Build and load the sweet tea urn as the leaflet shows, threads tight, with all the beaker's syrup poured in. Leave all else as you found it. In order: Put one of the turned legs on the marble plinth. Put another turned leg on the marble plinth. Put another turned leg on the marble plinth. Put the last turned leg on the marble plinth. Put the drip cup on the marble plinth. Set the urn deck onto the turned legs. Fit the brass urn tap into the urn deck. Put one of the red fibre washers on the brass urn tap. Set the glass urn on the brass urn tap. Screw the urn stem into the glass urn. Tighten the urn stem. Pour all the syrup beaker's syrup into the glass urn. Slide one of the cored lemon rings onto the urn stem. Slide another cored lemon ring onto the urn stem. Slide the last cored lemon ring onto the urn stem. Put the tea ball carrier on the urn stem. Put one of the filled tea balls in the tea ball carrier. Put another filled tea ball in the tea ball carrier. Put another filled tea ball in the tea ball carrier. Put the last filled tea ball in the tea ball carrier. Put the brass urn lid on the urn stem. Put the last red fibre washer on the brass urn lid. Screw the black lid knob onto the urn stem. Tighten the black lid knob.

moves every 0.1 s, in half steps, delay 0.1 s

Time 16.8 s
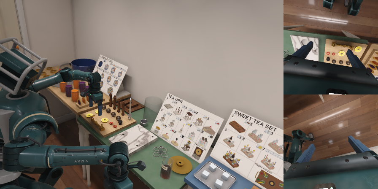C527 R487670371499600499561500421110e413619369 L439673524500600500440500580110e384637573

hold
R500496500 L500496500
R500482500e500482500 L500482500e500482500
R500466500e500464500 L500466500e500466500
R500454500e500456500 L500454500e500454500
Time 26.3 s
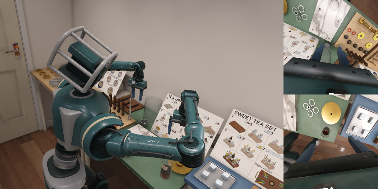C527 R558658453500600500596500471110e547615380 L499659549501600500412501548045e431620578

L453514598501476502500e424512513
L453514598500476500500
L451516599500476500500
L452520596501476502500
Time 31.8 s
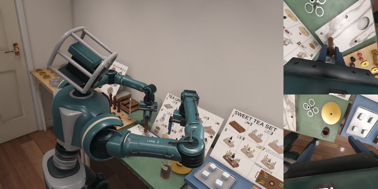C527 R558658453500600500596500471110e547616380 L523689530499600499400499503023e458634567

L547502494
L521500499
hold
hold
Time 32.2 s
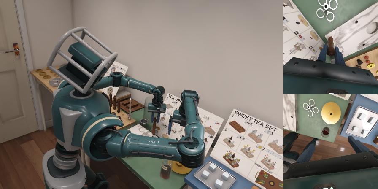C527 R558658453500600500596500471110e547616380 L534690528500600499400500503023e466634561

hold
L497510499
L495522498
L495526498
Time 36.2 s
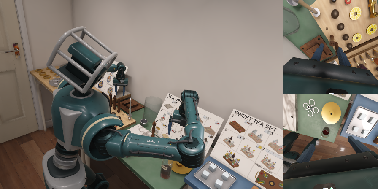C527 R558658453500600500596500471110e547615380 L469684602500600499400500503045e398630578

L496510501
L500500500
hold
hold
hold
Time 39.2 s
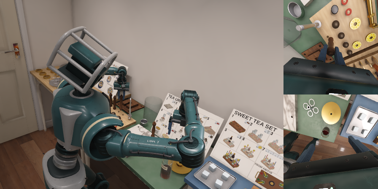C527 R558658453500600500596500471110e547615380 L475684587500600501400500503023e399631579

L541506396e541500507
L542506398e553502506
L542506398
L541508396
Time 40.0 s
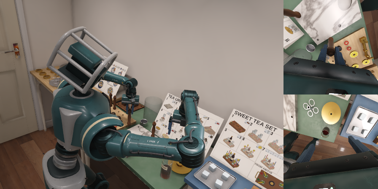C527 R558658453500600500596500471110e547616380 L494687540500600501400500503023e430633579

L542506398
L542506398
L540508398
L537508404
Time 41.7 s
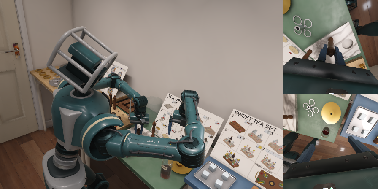C527 R558658453500600500596500471110e547615380 L507697504501600500400501503023e462639564

L500506500
hold
hold
L500502500500500500522
hold
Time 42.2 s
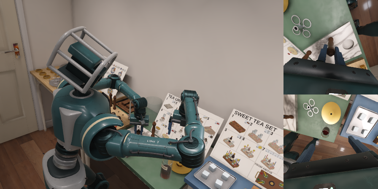C527 R558658453500600500596500471110e547615380 L507698504501600500400501503023e462639564

L500502500
hold
hold
hold
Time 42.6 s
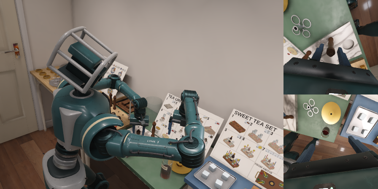C527 R558658453500600500596500471110e547615380 L507698504501600500400501503045e462639564

L500488500
L500468500
L500452500
L500448500
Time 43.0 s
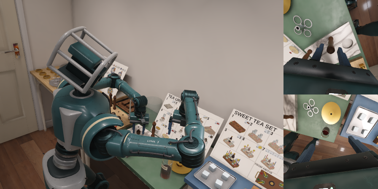C527 R558658453500600500596500471110e547615380 L507694504501600500400501503045e462638564

L495452515
L482460538
L471470566
L463484586
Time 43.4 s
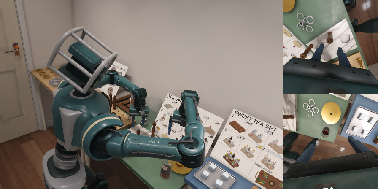C527 R558658453500600500596500471110e547615380 L504683512501600500400501503045e455632569

L458494596
L455502599
L455504599e401496532
L457504599e403490525
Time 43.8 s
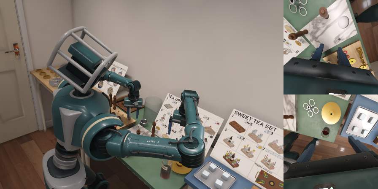C527 R558658453500600500596500471110e547615380 L496683530501600500400501503045e439632576

L457504599
L457504599
L457502599
L457504599
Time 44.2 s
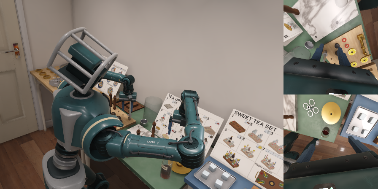C527 R558658453500600500596500471110e547616380 L485684554501600500400501503045e414631580

L458504600
L458504600501500502500
L455504599
L457504599
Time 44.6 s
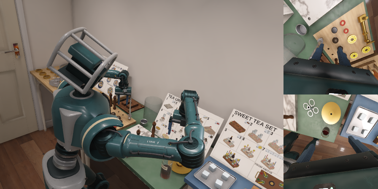C527 R558658453500600500596500471110e547616380 L477684573501600500400501503045e403631579

L457502599500500500500e463492492
L457502599
L457504599
L456506597
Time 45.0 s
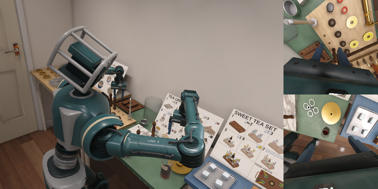C527 R558658453500600500596500471110e547615380 L468685594501600499400501503045e395630577

L461502586
L469502568
L480502545
hold
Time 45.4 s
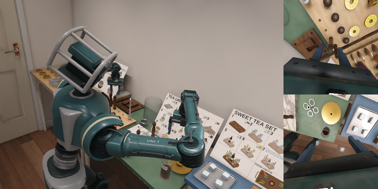C527 R558658453500600500596500471110e547615380 L460686612501600499400501503045e393631577

hold
hold
L500500500
L501502502
L501518502
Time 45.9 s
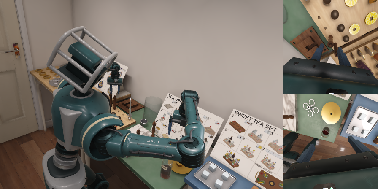C527 R558658453500600500596500471110e547615380 L460686612501600500400501503045e393631577

L500538500
L500548500
L501546502
L500540500
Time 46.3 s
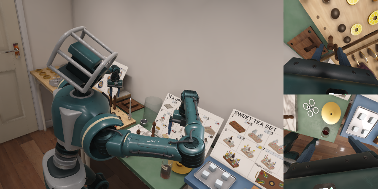C527 R558658453500600500596500471110e547615380 L460692612500600500400500503045e393632577

L500530500
L500516500
L500506500
hold
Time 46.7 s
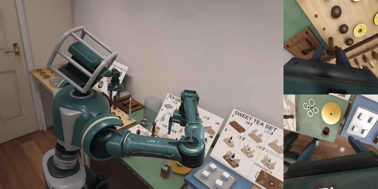C527 R558658453500600500596500471110e547615380 L460699613501600500400501503045e394633577

hold
L500500500501498502460
L500500500501498502460
L500500500500500500460
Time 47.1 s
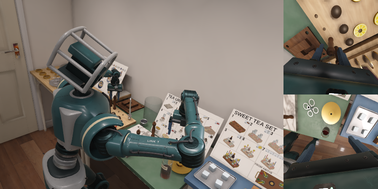C527 R558658453500600500596500471110e547615380 L460699613500600500400500503041e394633577

hold
hold
hold
L500496500
L500480500
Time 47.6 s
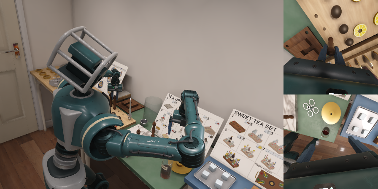C527 R558658453500600500596500471110e547615380 L460699613500600500400500503023e394633577

L502460499
L504446488
L508442474
L513450447
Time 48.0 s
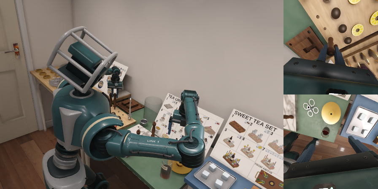C527 R558658453500600500596500471110e547615380 L460692612500600500400500503023e393632577

L518462419500500500500
L521478405
L524492402
L532500401e513496506
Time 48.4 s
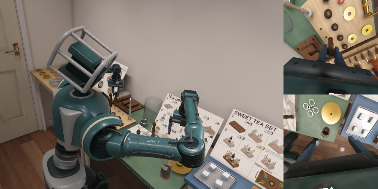C527 R558658453500600500596500471110e547615380 L464683594500600501400500503023e391631576

L540502405e527496511
L551502411e547498513
L562502418
L572502429
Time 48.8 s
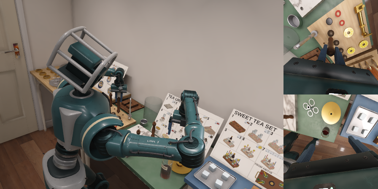C527 R558658453500600500596500471110e547615380 L474684574500600500400500503023e401630579

L582504438
L590504450
L593504458
L593508462
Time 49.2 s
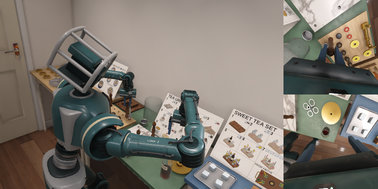C527 R558658453500600500596500471110e547615380 L492684561500600500400500503023e422632580

L587512464e586504486
Re500502500 L568522471e567504486
L544528482
L521520493
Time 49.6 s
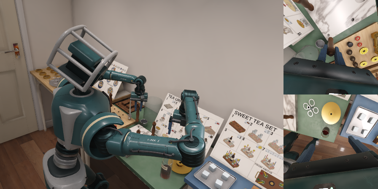C527 R558658453500600500596500471110e547615380 L507687555500600500400500503023e435632577

hold
hold
hold
hold
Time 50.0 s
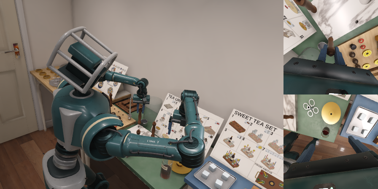C527 R558658453500600500596500471110e547616380 L510690554500600500400500503023e438634577

hold
L497510499
L495522498
L497526497
L500524500
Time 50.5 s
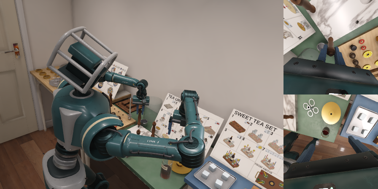C527 R558658453500600500596500471110e547616380 L509693554500600500400500503023e438635577

L500526500
L500526500
L500516500
hold
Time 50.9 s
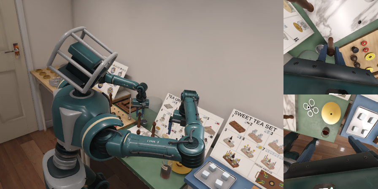C527 R558658453500600500596500471110e547616380 L509698554500600500400500503023e438637576

L500502500
hold
L500502500499500498522
hold
hold
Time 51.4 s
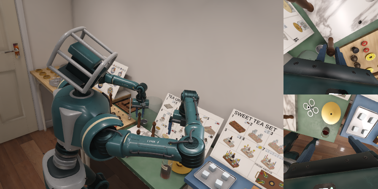C527 R558658453500600500596500471110e547616380 L509698554501600500400501503037e437637577

hold
L500496500
L500478500
L500460500
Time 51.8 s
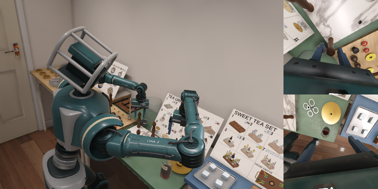C527 R558658453500600500596500471110e547616380 L509696554501600500400501503045e437637577

L500450500
L498448501
L488444507
L473442514
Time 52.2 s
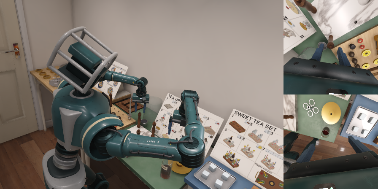C527 R558658453500600500596500471110e547616380 L509687554501600500400501503045e437633577

L448454525
L424470536
L409488543499500503500
L408500546
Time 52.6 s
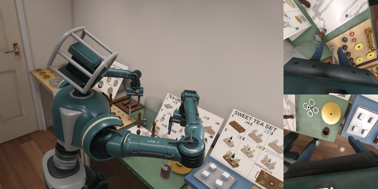C527 R558658453500600500596500471110e547616380 L496678560501600500400501503045e426630579

L413508548
L415510552
L420512561
L426512567
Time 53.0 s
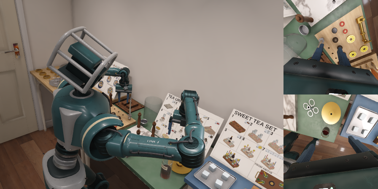C527 R558658453500600500596500471110e547616380 L475680573501600499400501503045e400630579

L434512575
L440510581
L448510587
L454510591
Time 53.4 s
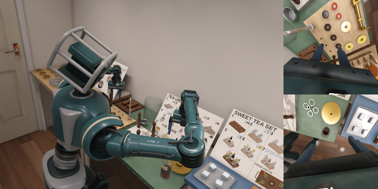C527 R558658453500600500596500471110e547616380 L463682587500600499400500503045e390630576

L462510595
L466510595
L472510593
L475510590
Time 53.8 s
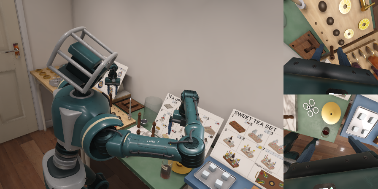C527 R558658453500600500596500471110e547616380 L454684610500600499400500503045e388630575

L479508576e518496508
L484506557
L494502530
L499502509
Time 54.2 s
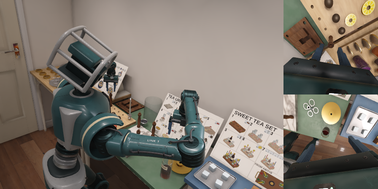C527 R558658453500600500596500471110e547615380 L451686622500600499400500503045e391630576

L500500500502500499500
hold
L500500500
L500502500
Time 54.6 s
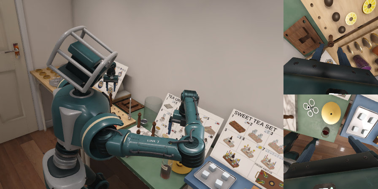C527 R558658453500600500596500471110e547615380 L451686622501600500400501503045e391630576

L500520500
L500538500
L501548502
L501548502
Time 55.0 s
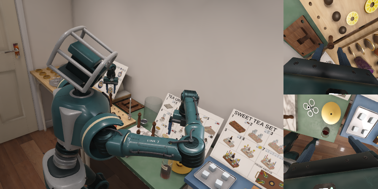C527 R558658453500600500596500471110e547615380 L451691623501600500400501503045e391631576

L500540500502500499500
L500530500
L500518500
hold
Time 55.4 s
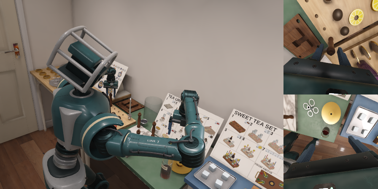C527 R558658453500600500596500471110e547615380 L451699623501600500400501503045e392633576

L500500500
hold
L500498500500500500460
L500500500500500500460
L500500500500500500460
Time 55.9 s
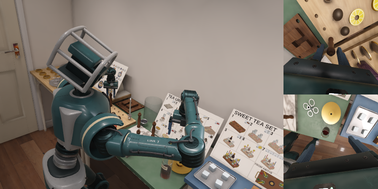C527 R558658453500600500596500471110e547615380 L451699623501600500400501503032e392633576

hold
hold
hold
L500496500
L500480500
